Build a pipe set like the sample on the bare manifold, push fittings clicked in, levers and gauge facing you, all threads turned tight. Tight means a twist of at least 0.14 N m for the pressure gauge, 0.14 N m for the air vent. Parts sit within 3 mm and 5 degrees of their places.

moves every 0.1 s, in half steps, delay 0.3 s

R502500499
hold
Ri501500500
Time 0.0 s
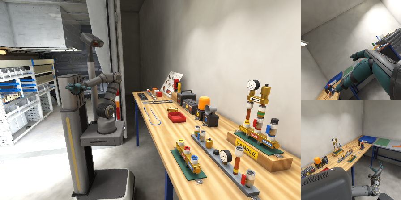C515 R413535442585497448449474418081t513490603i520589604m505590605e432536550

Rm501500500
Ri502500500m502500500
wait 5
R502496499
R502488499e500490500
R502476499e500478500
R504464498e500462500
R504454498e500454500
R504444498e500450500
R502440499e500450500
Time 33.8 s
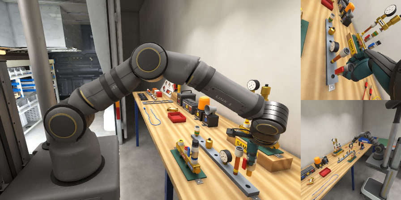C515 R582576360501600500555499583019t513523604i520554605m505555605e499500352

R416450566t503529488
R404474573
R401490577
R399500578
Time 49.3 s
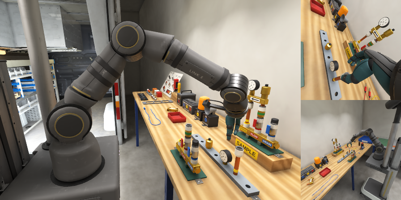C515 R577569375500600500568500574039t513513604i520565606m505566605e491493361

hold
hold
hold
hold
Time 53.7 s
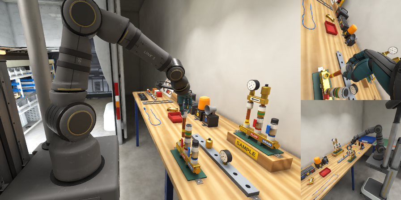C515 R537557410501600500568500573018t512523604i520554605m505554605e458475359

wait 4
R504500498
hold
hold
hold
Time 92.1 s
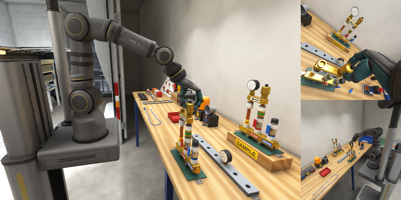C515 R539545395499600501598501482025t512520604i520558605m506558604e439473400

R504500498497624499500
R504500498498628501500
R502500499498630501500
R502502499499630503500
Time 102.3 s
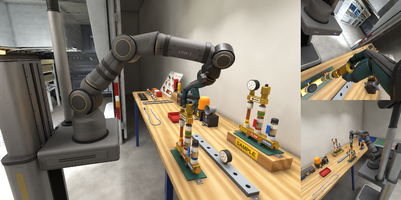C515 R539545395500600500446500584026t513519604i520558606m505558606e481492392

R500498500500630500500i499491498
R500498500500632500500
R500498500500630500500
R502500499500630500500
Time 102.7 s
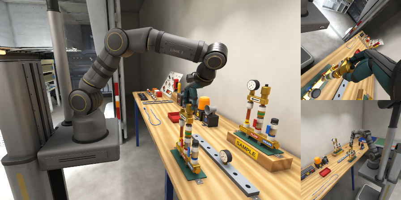C515 R539545395500600500494500600025t512520604i520557606m505557605e469483393

R502500499500630500500
R499500498500622500500t504517496
R499500498500614500500
R500500500498604501500
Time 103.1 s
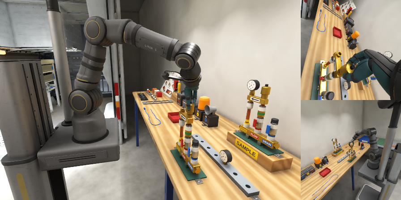C515 R539545395499600500568500574025t511520604i520557606m506557605e451475397

R501500502497596499500
R501500502497590499500
R503500501499590498500
R503500501498594501500
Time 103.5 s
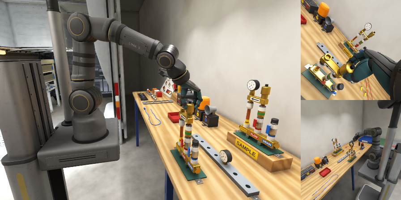C515 R539545395499600501599501513025t512520604i520557606m506558605e440473400

R504500500498598501500
R504500500498610501500
R504500500498622501500t505516496i498491497m499491497
R504500500498630501500
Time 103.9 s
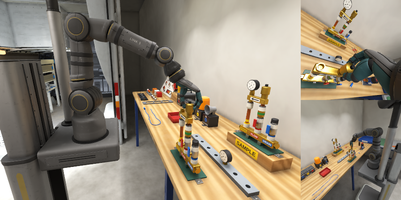C515 R539545395499600501591501459025t512520604i520557606m506558605e441473401

R504500500496632502500
R503500501496632502500
R503500501496632502500
R503500501498632501500
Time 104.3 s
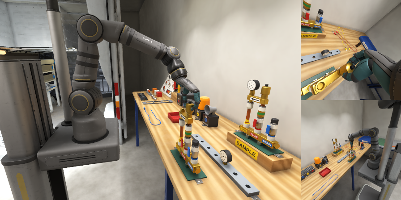C515 R539545395500600502541502409025t513520604i520558605m505557605e455476402

R502500499499628503500t502513497i499492498m500494498
R502500499499598503500t501505499i500497499m500498499
R502500499499558503500t500499500i500501500m500501500
R502498499499488503500t500499500i500501500m500501500
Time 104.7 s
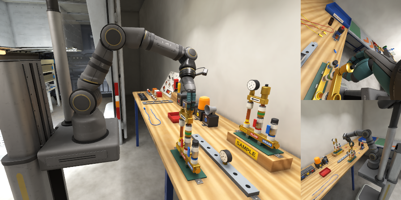C515 R539545395501600501463501407025t513520604i520558605m505557605e473485404

R502500499501428502500t500498500i500501500m500501500
R500498500500386500500t501498500i500502500m500502500
R500498500500372500500t500495500i500505500m500505500
R500498500500368500500t500495500i500505500m500506500
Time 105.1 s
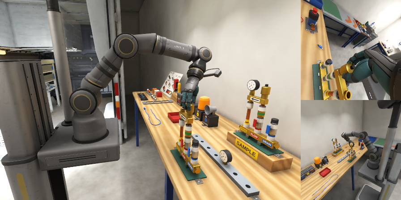C515 R539546395500600500437500423028t512518604i520559605m505559605e477488404

R500500500500368500500i500504500m501504500
R500500500500368500500
R500500500500370500500
R500500500500376500500
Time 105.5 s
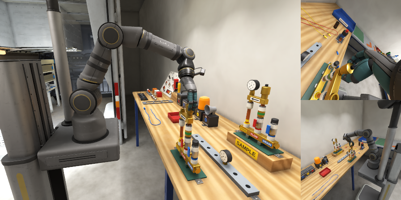C515 R540545395500600501514501401038t513514604i520564605m505565606e457477403

R500500500502384499500
R502498499502394499500
R503498496501404497500
R503498496499408498500
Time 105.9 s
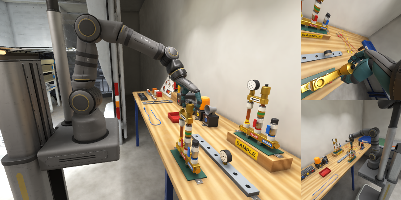C515 R539546396499600500580501440040t513513604i520566605m505566606e442473401

R503500496499410498500
R504498498500404500500
R504498500502400499500
R504498503502388499500
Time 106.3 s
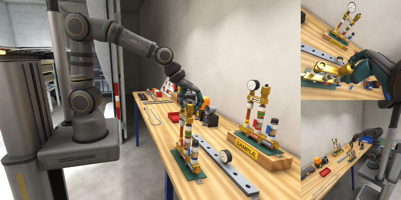C515 R539546395499600500600501494040t513513604i520566605m506566606e439473400

R504498503501378497500
R503500501501370497500
R502500499502368499500e605534473
R502500499502368499500
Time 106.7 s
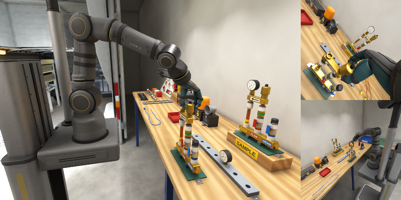C515 R539545395499600500585501553040t513513604i520566605m506566606e449475398

R500500500500368500500
R500500500500368500500
R500500500500370500500t500503500i500498500m500498500
R500500500501400502500t500506500i500495500m500494500
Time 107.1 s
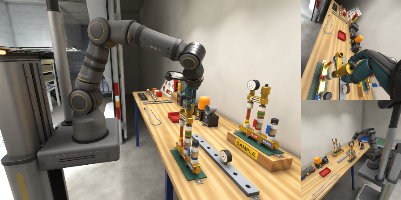C515 R539545395500600500521500598040t513513604i520566605m506566606e467481393

R500500500501438502500i500495500
Rt500505500i500495500m500494500
R499498498500492500500t500504500i500494500m500494500
R500498500t500499500i500494500m500494500
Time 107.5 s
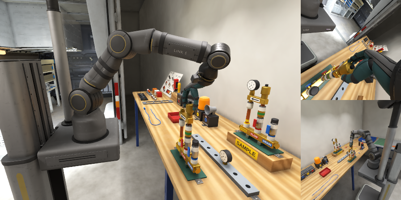C515 R540545395500600500452500588033t513517604i520562605m505562606e480491391

Rt500502500i500499500m500498499
Rt501509498i499497499m500496498
R501500497500504500500t501516496i499494498m500494497
R502500499500536500500t501517496i499492498m499492497
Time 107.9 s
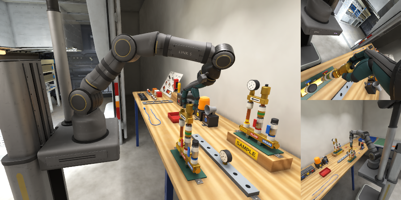C515 R539545395500600500446500584028t513518605i520558606m506557606e480491391

R500500500500578500500t501517496i499491498m499491497
R500498500500614500500
R500498500500628500500
R500498500500632500500
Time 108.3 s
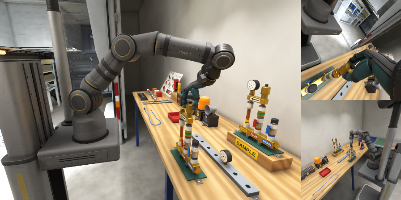C515 R540545395500600500455500589025t513520604i520558605m505557605e477489391

R500500500500632500500
R500500500500632500500
R500500500500630500500
R500500500500622500500
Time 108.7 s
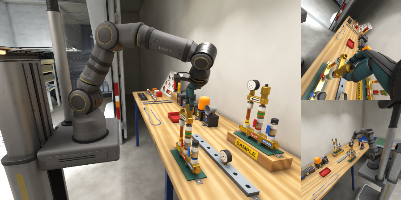C515 R539545395500600500530500595025t512520604i520557605m505557605e461478394

R500500500500614500500
R502500499498606501500
R502500499498598501500
R503500501497590499500
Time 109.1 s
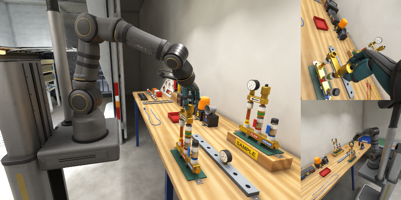C515 R539546395499600500588500547025t511520604i520557605m505557605e444474398

R503500501499588498500
R503500501498592501500t504517496
R503500501498598501500
R504500500498608501500
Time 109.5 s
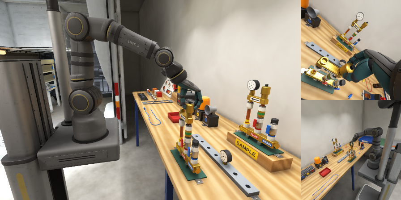C515 R539546395499600501599501489025t511520604i520557605m505557606e439473400

R504500500497620499500
R504500500496628500500
R504500500496632502500
R503500501496632502500
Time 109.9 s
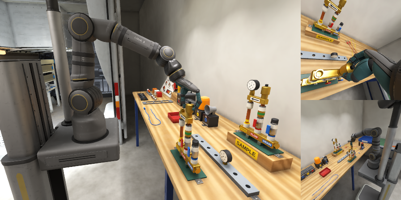C515 R539546395500600502576502434025t512520604i520558606m505557606e445474401

R503500501498632501500
R503500501499632503500
R503500501499632503500t503515496i499492498m500492497
R502500499499606503500t501507499i500496499m500496499
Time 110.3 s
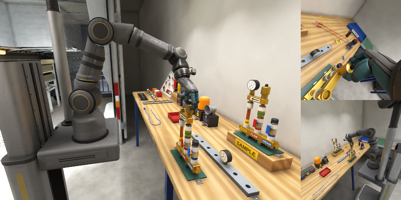C515 R539546395501600501506501400025t512520605i520558606m505557606e463479403

R502500499499568503500t500499500i500501500m500501500
R502500499499502503500
R502500499501438502500t500498500i500501500m500501500
R500498500500392500500t500498500i500502500m500502500
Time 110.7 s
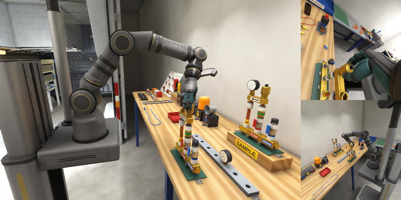C515 R539546395501600500439501421026t512520605i520558606m505558606e477488404

R500498500500372500500t500496500i500504500m500503500
R500498500500368500500t501495500i500506500m500507500
R500498500500368500500m500505500
R500498500499368498500
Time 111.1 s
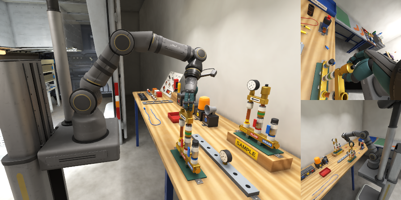C515 R539546395500600501470501405031t512517605i520561606m505561606e468481404

R500500500499368498500
R500500500500374500500
R500500500500384500500
R502500499502394499500
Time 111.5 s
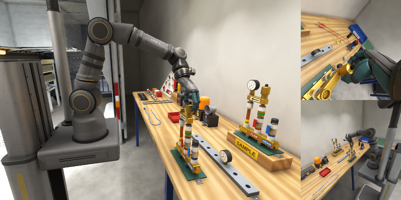C515 R539546395500600500548500412040t513513605i520566606m505566606e449474402

R504500498502402499500
R504498498500408500500
R503498496499408498500
R502498499500406500500
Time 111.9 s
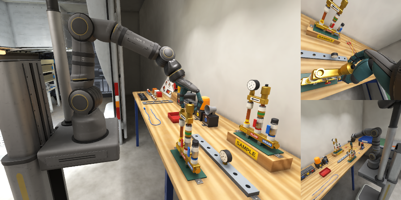C515 R539546396499600500590501457040t513513605i520566606m505566606e440473401

R502500499502404499500
R504498500502396499500
R504498500501384497500
R504498500501372497500
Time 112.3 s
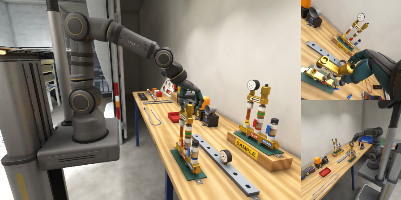C515 R539546395499600500599501512040t513513605i520566606m505566606e441473399

R503500501501368497500
R502502499502368499500
R500502500500368500500
R500500500501368502500
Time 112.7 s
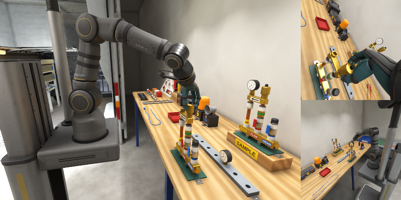C515 R539545395500600500562500578040t513513605i520566606m505566606e457477396

R498500501501368502500
R500500500501390502500t500507500i500494500m501494500
R500500500500426500500
R500498500500464500500t500506500i500493500m500494500
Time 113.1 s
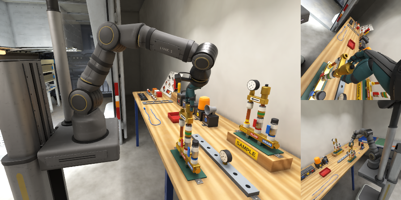C515 R539546395500600500487500599040t513513605i520566606m505566606e475486393

Rt500505500i500493500m500493500
Rt500500499i500493500m500493500
R500500500500500500500t500503499i499497499m500498499
Rt501510498i499495498m500496497
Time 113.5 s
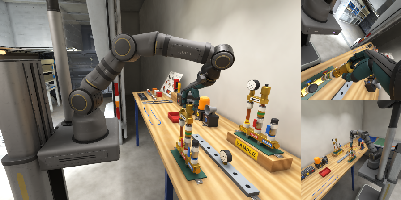C515 R539546395500600500446500584028t513519605i520560606m505560606e481491392

Rt501517496i499493497m500494496
R501498497500524500500t501518496i499491498m499492497
R500498500500566500500i499491498
R500498500500606500500
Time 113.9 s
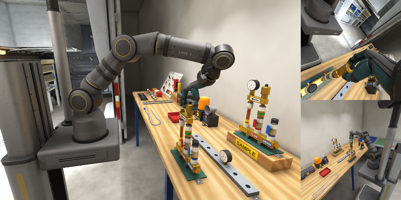C515 R539546395500600500446500584025t513520604i520558605m506558605e481491392

R500498500500626500500m500492497
R500498500500632500500
R500498500500632500500
R500498500500630500500
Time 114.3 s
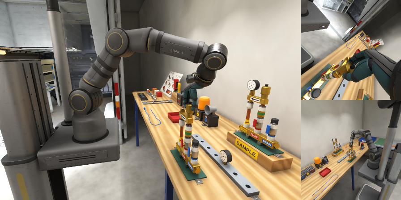C515 R539546395500600500494500600025t512520604i521557606m505557605e471484393

R500500500500630500500
R500500500500626500500
R500500500500618500500t504517496
R500500500500608500500
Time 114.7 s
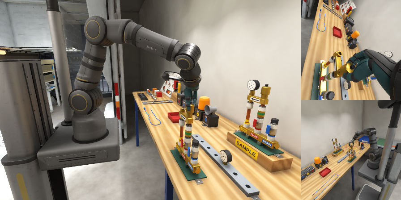C515 R539546395499600500568501574025t511520604i521557606m505557605e453475397

R500500500497600499500
R503500501497592499500
R504500503497588499500
R504500503500590500500
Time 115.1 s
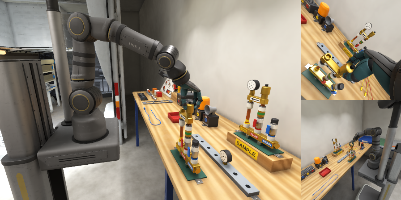C515 R539546395499600501599501513024t512520605i521558606m505558605e441473399

R503500501498596501500
R504500500498604501500
R504500500496616500500
R504498500497626499500
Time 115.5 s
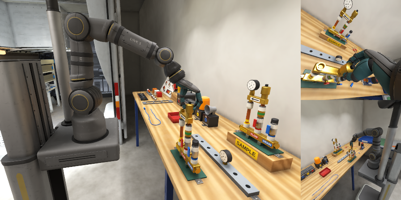C515 R539546395499600502591501460024t512521604i521558606m505558605e440473401

R504498500496632500500t505516495i498490497
R504498500498632501500
R504500500499632503500
R503500501499632503500
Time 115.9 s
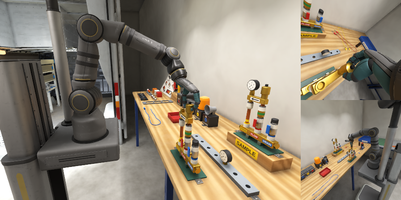C515 R539546395500600501541501409025t512520605i521557606m505558605e452475402

R502498499499632503500
R502498499497616504500t502509498i499495499m500496499e589560501
R502498499499580503500t500501500i500499500m500499500
R502498499499524503500t500499500i500501500m500501500
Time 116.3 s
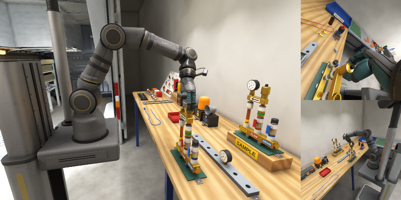C515 R539546395501600501463501407025t513520604i521558605m505558605e471483404

R502498499500456500500t500499500i500501500m500501500
R502500499500404500500t500498500i500502500m500502500
R500498500500376500500t500497500i500502500m500502500
R500498500498370501500t500494500i499507500m500506500
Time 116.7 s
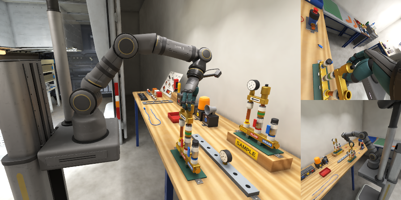C515 R539546395500600500441500419028t512519604i521559606m505560606e476487404

R500498500500368500500i499505500
R500500500500368500500t501497500
R499500498500368500500
R499500498500372500500
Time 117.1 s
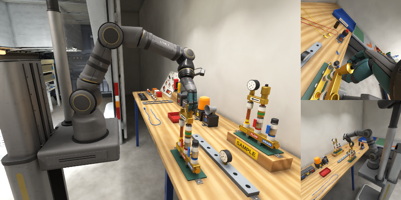C515 R539546395500600500514500401039t512514604i520565606m505565606e460478403

R500500500502382499500
R502500499502390499500
R504498498502398499500
R503498496499406498500
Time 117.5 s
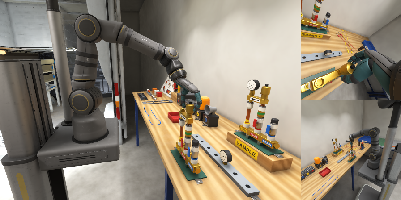C515 R539546395499600500580501440040t513513604i520565606m505566606e443474401

R504498498499410498500
R502500499499408498500
R504500500502404499500
R504498500502398499500
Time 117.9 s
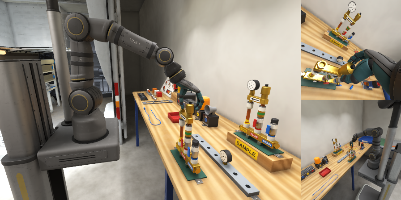C515 R539546395499600500600501494040t513513604i520565606m505566606e439473400

R504498500502388499500
R503498501501376497500
R503500501501370497500
R503500501501366497500
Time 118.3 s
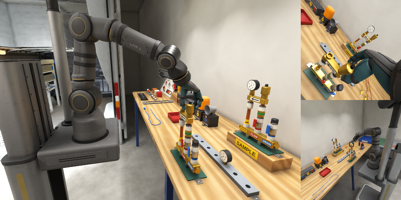C515 R539546395499600500586501552040t513513604i520565606m505566606e447474398

R500500500500366500500
R500500500501368502500
R500500500501368502500
R500500500501380502500t500505500i500495500m500495500
